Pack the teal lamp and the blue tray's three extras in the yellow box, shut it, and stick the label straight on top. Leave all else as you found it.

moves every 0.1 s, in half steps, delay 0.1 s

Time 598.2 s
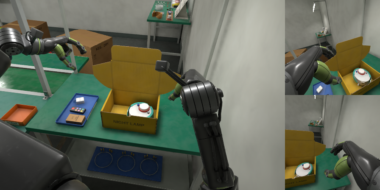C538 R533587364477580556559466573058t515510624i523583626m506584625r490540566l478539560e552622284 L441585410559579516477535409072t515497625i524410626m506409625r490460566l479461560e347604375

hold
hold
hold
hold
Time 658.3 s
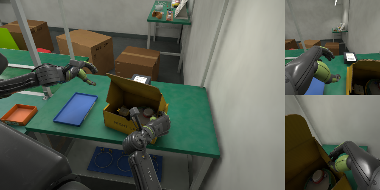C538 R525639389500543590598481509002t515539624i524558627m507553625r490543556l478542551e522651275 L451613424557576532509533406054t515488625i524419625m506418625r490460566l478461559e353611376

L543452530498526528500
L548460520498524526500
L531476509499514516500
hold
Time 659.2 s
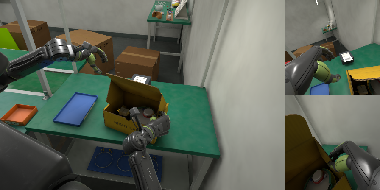C538 R525640389500543590598481509002t515539624i524558627m507553625r490543556l478542551e522651275 L460603430545587522486531406054t515488625i524419625m506418625r490460566l478461559e365601385

L498496498
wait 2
L500498498
hold
L516492499501506508500
L542484498500516518500
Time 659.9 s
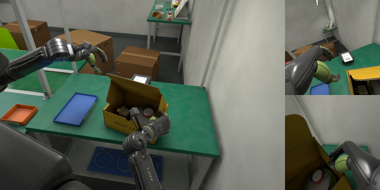C538 R525639389500543590598481509002t515539624i524558627m507553625r490543556l478542551e522651275 L460603430544587522485531406054t515488625i524419625m506418625r490460566l478461559e365601385

L564480493498522526500e569462526
L571480486499524530500
L570484478501524530500
L568488468500526528500
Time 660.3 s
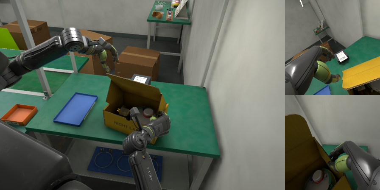C538 R525640389500543590598481509002t515539624i524558627m507553625r490543556l478542551e522651275 L473600428528595515464525410054t515488625i524419625m506418625r490460566l478461559e379594389

L563490462498526526500
L561490459498524528500
L544500456504520520500
L516514454509512507500
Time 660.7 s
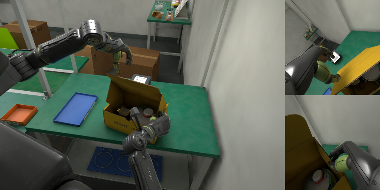C538 R525640389500543590598481509002t515539625i524558627m507553625r490543556l478542551e522651275 L486598420510599511444515419054t515488625i524419625m506418625r490460566l478461559e396586391

L490526457516504495500
L478528460523500484500
L479538464526500478500e446542497
Rm499500500 L483552471528500478500e447550493
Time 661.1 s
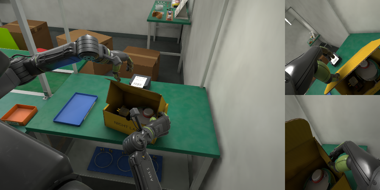C538 R525641389500543590598482509002t514538625i523557627m507553625r490543556l478542551e522651275 L485603411516596525442529424051t515484624i524419625m506418625r490460566l478461559e393591391

L488562481528498479500t501505500
Rt501518494i498484494m499494496 L493568493525498482500t501508500
L501570510523500482500t502511501
L508564527523500482500t502511501
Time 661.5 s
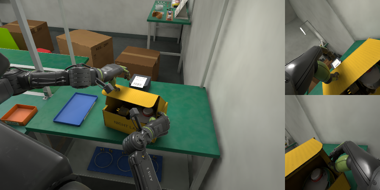C538 R524641389499544590598481510002t513536625i524556626m506551624r490543556l478542551e522651275 L484615409530585543449552432049t514482624i524419625m506418625r490460566l478461559e384602388

Rt500519493m500498499 L513554535519500486500t502511501
L513540539
L511524533
Lt499500500
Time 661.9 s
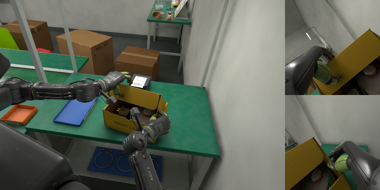C538 R525640389500544590598482509001t515537625i525556627m506550623r490543556l478542551e522651275 L488623416536578551453562438060t517494624i524419625m506418625r490460565l478461559e382611385

L494506504t499497500
L492502495t499496500r500500502
L491498489t499495500r500500502
L489490485t498495500e492494501
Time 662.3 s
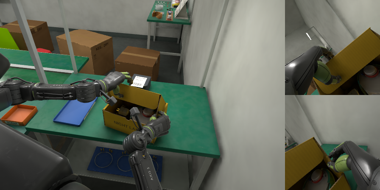C538 R525640389500544590598482509001t516537625i525556627m506550623r490543556l478542551e522651276 L487624416536578551453562438059t516492624i524419625m506418625r490460566l478461559e382611385

Rm500499500 L489490487t498495500
L494494495t498495500
Lt498495500
Lt498495500
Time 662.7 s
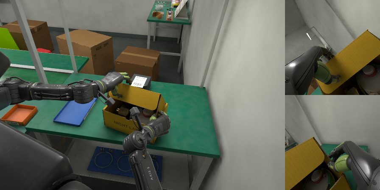C538 R525640389499544590598482510001t516537625i525556627m506550623r490543556l478542551e522651275 L486622413536578551453563438056t516490624i524419625m506418625r490460566l478461559e381610385

Lt498495500
L499500508502498498500t498494500
L504506520503496494500
L507508530503494494500
L509508533t499494499
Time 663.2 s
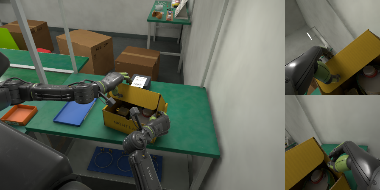C538 R525640389499544590598482510001t516537625i525556627m506550623r490543556l478542551e522651276 L487623415537577552455564438055t515489625i524419625m506418625r490460566l478461559e381612385

L509506529
R502500496500498500500t496519493m501500500
L500504502t500493500
L495502486
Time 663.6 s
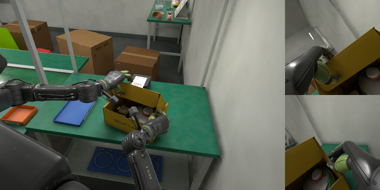C538 R524640390499544590598482510002t517536625i526557627m506550623r490543556l478542551e522651276 L488624419537576553456565438055t514489624i524419625m506418625r490460564l478461559e383612384

L490494475e490496501
L485484469
L488482475498500500500t501496500
hold
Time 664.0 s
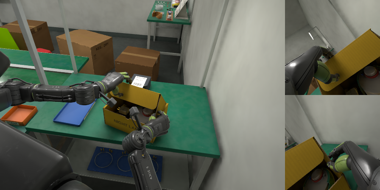C538 R524640390499544590598482510002t517537625i526556627m507550624r490543556l478542551e522651276 L486623416537576553456565438052t514486624i524419625m506418625r490460566l478461559e381612385

Rt495519492m499500500 L498496498t501498500
hold
Rt496519493i495485494m499496498 Lt501499500
R500498498500500500500
Lt501500500
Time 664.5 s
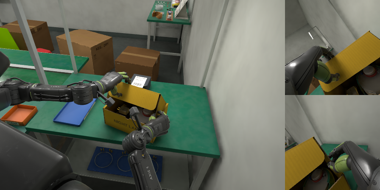C538 R524640390499544590598482510002t517537625i525556627m506550624r490543556l478542551e522651276 L485622413537577552456564437051t515485624i524419625m506418625r490460566l478461559e381611385

Ri497484494m500498499
Lt501501500
R500498498500500500500
Lt500501500
Lt500502500
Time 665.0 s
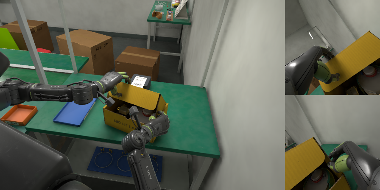C538 R524640390501544590598482508001t516537625i524556627m506550623r490543556l478542551e521651276 L485622413537577552456564437052t515486624i524419625m506418625r490460566l478461559e381611385

hold
Rt497513496i497489496
Rt499504499i499497499m500499500
Rt500499500i500501500m500501500 L502500500502502500500t500501500
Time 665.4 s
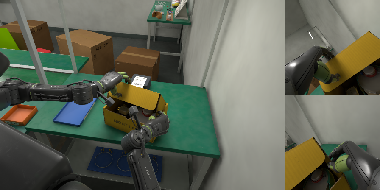C538 R524640390501544590598482508001t516536625i524556627m506550623r490543556l478542551e521651277 L485622413537577552456564437053t515487624i524419625m506418625r490460566l478461559e381611385

Rt500497500i500503500m500504500 L502502502
Rt500495499i500506499m500507500r500500501 L500502502500502500500t500501500
Rt499483498i501518498m500519501r500499502l501498503 L500502502500504500500
Rt499483499i499517499m500520502r500498506l501498506 L500500504
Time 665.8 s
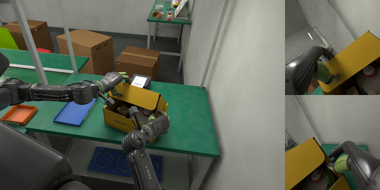C538 R524640390500544590598482508011t516532625i524561626m506555623r490543556l478541551e521651276 L485622414538577552455564438054t515488624i524419625m506418625r490460566l478461559e381611385

Rt499490500i499511500r500499504 L498502504500502500500t500501500
R497498494i499503500r500497504l500500502
R492498477500496500500i500499500r500498503l500500502 L500500502502502500500
R484500457t500501500m501501500r500499503 L500500502
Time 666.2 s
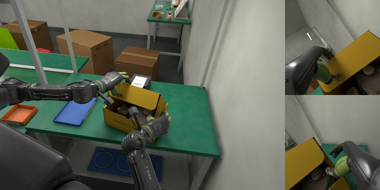C538 R524640389500544590598482509041t515518624i523575626m506573625r490540562l479540556e521651276 L485623414538577551454564438055t516488624i524419625m506418625r490460566l478461559e380611385

R475498440498498498500r500500502 L500502502500502500500
R470496436494498499500l500500502e502502458 L500506500498504500500
R482488453482498498500r500501502 L498520496494502504500t498499500
R498482474469496495500 L495536490491500509500
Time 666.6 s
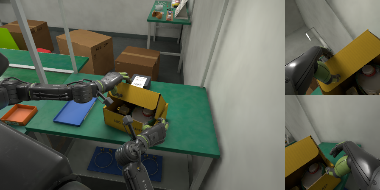C538 R519640376498548588598482512040t515519624i524574626m507574625r490539565l478539559e521652267 L485624415539578550452563439055t516489624i524418625m506418625r490460566l478461559e379611385

R513472485463492493500 L495546490489500509500
R523460488463490495500 L495548490489500507500i500502500
R533446491465488495500 L497554492489500509500e502508498
R542436494467484495500e560450549 L500552496485500511500t499497500i500501500
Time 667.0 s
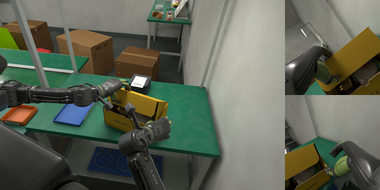C538 R521635373496567575596482521040t515519624i524574626m507574625r490540566l478539560e527648273 L484631412535583544449556435057t515489624i524416625m506418625r490460565l478461559e379613384

R552424494471478494500e568438540 L502544500479500516500t500491500i500502500m500503500r500499500l501500499
R557414491477474494500e569434526 L502532496475502518500t501490500i500503500r500499498l501500498
R557412481485470493500 L492524481477502516500l501500497
R554410469492468495500 L485520465483500513500m500503500r500500497
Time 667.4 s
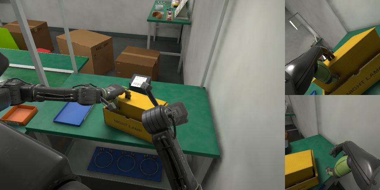C538 R533618370489582556589484542040t515519624i524574626m507574625r490540566l478539560e541636282 L484641410524592531443539427053t515487625i524419625m506419625r490460564l479461558e381611385

R550412456499468494500 L483522463491500509500t500494499r500500497l500500498
R548416446505468492500 L485524465l500500498
R543420438509468491500 L485524471498500500500t499506500i500499500m500501500r500501503l500500502
R540424432511470491500 L490522479i500499500l500500502
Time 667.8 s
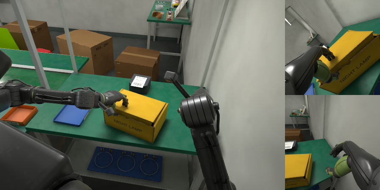C538 R544600360481583552575478562040t515519624i524574626m507574625r490540566l478539560e553624275 L481647403519595525442532425047t516481624i524420625m506419625r491460561l479461555e381613384

R538430430515470489500
R535438437515472489500 Lm501501500r499500502l500500502
R519462462509484493500 Lm501502500r499499501
R503486488 Lr500499501
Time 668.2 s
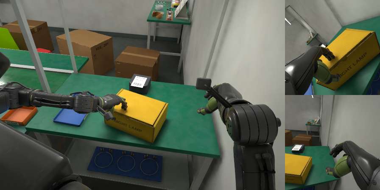C538 R551587347477580555560467573040t515519624i524574626m507574625r490540566l478539560e557620260 L480649401519595525442532425054t515487624i524419625m506418625r490461565l479461558e380615383

hold
R496500500500500500500
L496500498
hold
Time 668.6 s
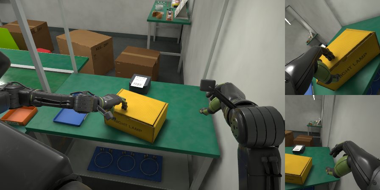C538 R552585346477580556558465574040t515519624i524574626m507574625r490540566l478539560e556620259 L480649402520595525442532425054t515487624i524419625m507419625r490460566l479461559e380615383

Lm499501500
hold
R496496502
Lm500502500
R496498500
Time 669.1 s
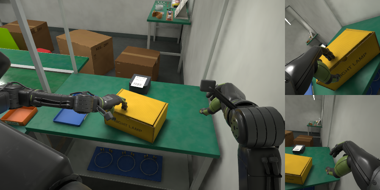C538 R552585346477579556558465574040t515519624i524574626m507574625r490540566l478539560e556620259 L480649401520595525442532425054t515487624i524419625m506418625r490460566l479461559e380615383

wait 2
Lm499503499
L498500500
L498502500
L498504498
L498506498
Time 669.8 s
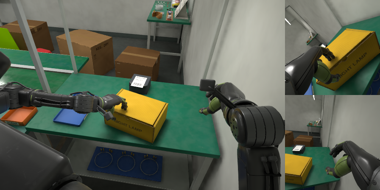C538 R552585346477579556558465574040t515519624i524574626m507574625r490540566l478539560e556620259 L480649402519595525442532425053t515487624i524419625m506419625r490460566l479461559e380615383

L498506498
L498504498m500501501
L498504500
L498506500
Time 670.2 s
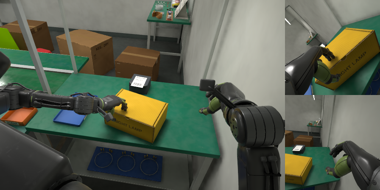C538 R552585346477579556558465574040t515519624i524574626m507574625r490540566l478539560e556620259 L480651401519595525442532425053t515487624i524419625m506419625r490460566l479461559e380615383

Lm501500500
L496504498
L498506498m501499500
L498506500
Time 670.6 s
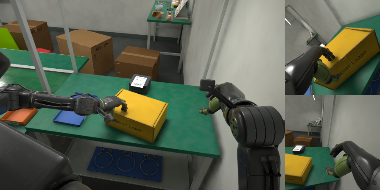C538 R552585346477579556558465574040t515519624i524574626m507574625r490540566l478539560e556620259 L480652402519595525442532425053t515487624i524419625m506420625r490460566l479461559e379616382

L498498500500500500500m500499501
hold
hold
hold
hold
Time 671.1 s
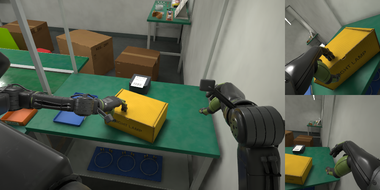C538 R552585346477579556558465574040t515519624i524574626m507574625r490540566l478539560e556620259 L480652402519595526442532425053t515487624i524419625m506419625r490460566l479461559e379616382

Lm500498501
hold
L494474501498498496500
L488436503493496493500
L473414510491494487500m500500499
L453416516490490481500
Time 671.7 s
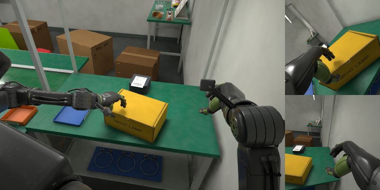C538 R552585346476579556558465574040t515519624i524574626m507574625r490540566l478539560e556620259 L479643402523595523445532423054t515487624i524419625m506418626r490460566l479461559e378614383

L439424519490488479500m500501499e432464498
L435428520490490479500
L433428518490490477500
L431432516492490477500
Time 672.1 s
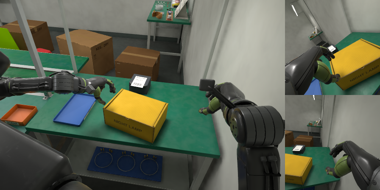C538 R552585346477579556558465574040t515519624i524574626m507574625r490540566l478539560e556620259 L466626406536591518457534417054t515487624i524419625m506419625r490460566l479461559e364606383

L427434512492490479500
L424436509492490477500
L424440505492490475500
L422444503492490477500
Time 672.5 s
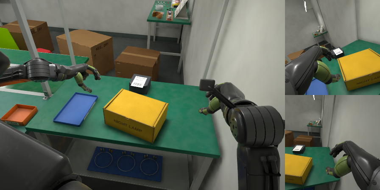C538 R552585346477579556558465574040t515519624i524574626m507574625r490540566l478539560e556620259 L451612409551585516470535411054t515487624i524419625m506419625r490460566l479461559e346599376

L442458501494492482500
L474480500
hold
L502498500500500500500
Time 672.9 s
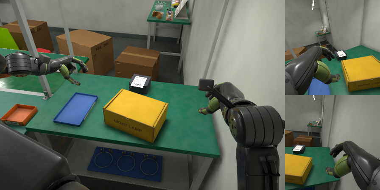C538 R552585346477579556558465574040t515519624i524574626m507574625r490540566l478539560e556620259 L441605409559579516477535409054t515487624i524419625m506419625r490460566l479461559e333592367

hold
Lt500501500i499498500m500501500
L498498498t500507501i498492501m499513495
Lt500514501i495487501m499531477
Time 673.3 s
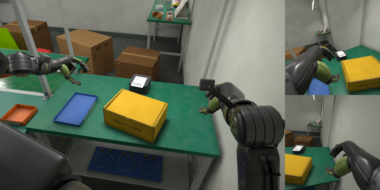C538 R552585346477579556558465574040t515519624i524574626m507574625r490540566l478539560e556620259 L442605409559579516477535409054t515488624i523418625m506420625r490460566l479461559e333592367

Lt501516500i495481499m500534459
Lt501516498i496487498m499521462
Lt500512498i496493499m501507475
Li497495498m501501489
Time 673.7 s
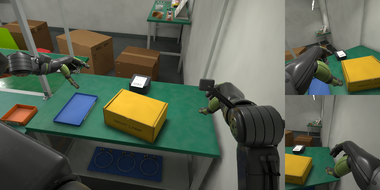C538 R552585346477580556558465574040t515519624i524574626m507574625r490540566l478539560e556620259 L442605409559579516477535409065t516507624i518398625m505456582r490460566l479461559e333592367

Li498497499m501500495
hold
Lm500500499
B501501493
B504504479
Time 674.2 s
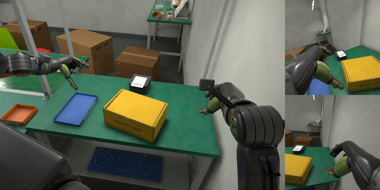C538 R552585346477580556558465574040t515519624i524574626m507574625r490540566l478539560e556620259 L442605409559579516477535409072t515512623i515395624m506456575r490460566l479461559e333592367

B508507462
B511509449
B513510439
B514511434
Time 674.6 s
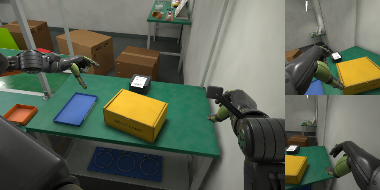C538 R557585337483579558565465567040t515519624i524574626m507574625r490540566l478539560e553620251 L454605411560579510468535412072t515512623i515395624m506456574r490460566l479461559e342592381

B514512434
B513511440
B511509449
B508506463
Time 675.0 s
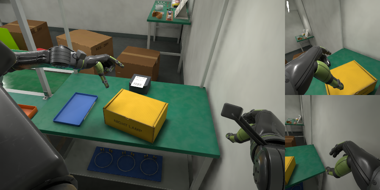C538 R565585320494580560577465553040t515519624i524574626m507574625r490540566l478539560e544620236 L479605413561579497451535420072t515512623i515395624m506456574r490460566l479461559e363592405

B504503479
hold
hold
hold
